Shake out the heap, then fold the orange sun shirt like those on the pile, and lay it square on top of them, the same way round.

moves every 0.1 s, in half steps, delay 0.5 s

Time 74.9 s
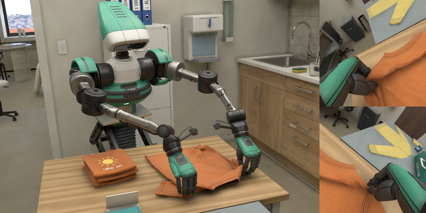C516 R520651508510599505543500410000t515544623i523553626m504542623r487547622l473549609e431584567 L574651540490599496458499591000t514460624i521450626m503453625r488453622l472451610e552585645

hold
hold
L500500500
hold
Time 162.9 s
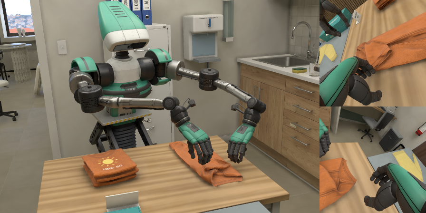C516 R530628526503600504576500435041t515519624i521575625m504575625r488576621l472578609e428579566 L574644565506600505577492563047t515484624i521423625m504422625r488422622l473420609e555582648

L500492467498472503500
L497494460500470504500
L493494455500468504500
L489494450500468504500
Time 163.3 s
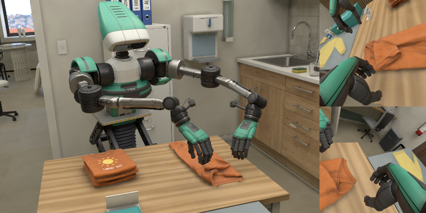C516 R530628526503600504576500435041t515519624i521575625m504575625r488576621l472578609e428579566 L576640563503600504567495574047t515484624i521423625m504422625r488422622l473420609e557579650

L489494450500468504500
L490494453501470506500
L489496457501474506500
L489496462501478503500
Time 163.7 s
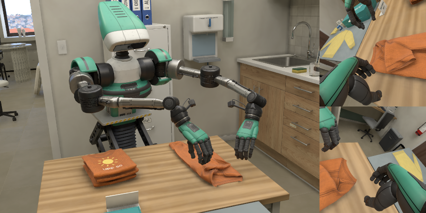C516 R530627526503600504576500435041t515519624i521575625m504575625r488576621l472578609e428579566 L577638557499600503552498586047t515484624i521423625m504422625r488422622l473420609e556579648

L491498473499484502500
L496498483499490502500
L498500492500494500500
hold
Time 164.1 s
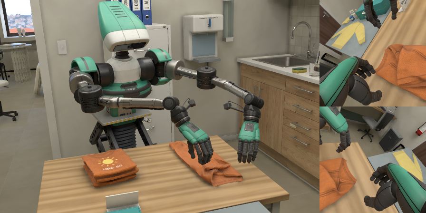C516 R530628526503600504576500435041t515519624i521575625m504575625r488576621l472578609e428579566 L574637546493600503529499596047t515484624i521423625m504422625r488422622l473420609e548580639

hold
hold
Rt500502500i500498500m500498500r500498500l500498500 L498502496500498500500t500497500i500503500m500502500r500503500l500502500
R500502500t500504500i500499500m500499500 L495506492499496497500t500496500i500502500m500501500r500504500l500503500
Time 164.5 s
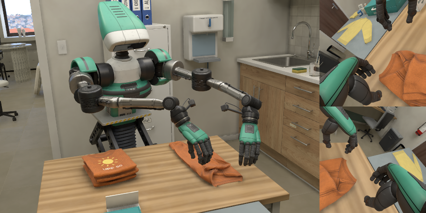C516 R530628526503600504576500435041t515519624i521575625m504575625r488576621l472578609e428579566 L573636541491600502519500598047t515484624i521423625m504422625r488422622l473420609e543580635

R502506501501500498500t501509499i500497500m500498500 L490514486500492496500t501487498i500507499m500503499r500503500l500503500
R503508499t500501500i501500500 L489518484499488494500t500499500i500501500m500500501
R504510500503500499500t500498500i500499500 L484524477499484494500t500492499i500505499m500503500
R504512500 L485526476498482492500t499505501i500498501m500501501
